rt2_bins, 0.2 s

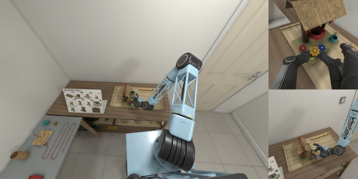R 599 155 93, 64 48 -60, 64 -76 7, 0, tips 0 -12 175, 30 96 176, 0 11 178, -30 95 177. Camera 17 195 999, 64 -7 -76, -10 -99 0

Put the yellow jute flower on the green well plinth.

0 128 129 128 128 128 128 255 128 128 128 128 128 128 128 128 128 128 128 128
